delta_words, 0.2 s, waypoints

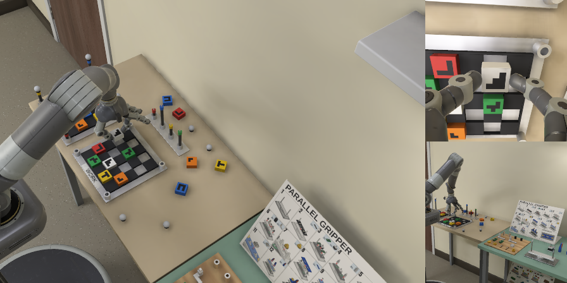R -284 1404 1109, 4 100 2, 80 -4 59, 35, tips 0 -31 176, 30 117 164, 0 28 178, -30 116 164. Base. Camera 1476, 4 79 61, 100 -5 0

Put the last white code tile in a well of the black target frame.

R down 9 away 1 tipaway 0 close 15t500502500i500502497m500496499r500500500 B500500500
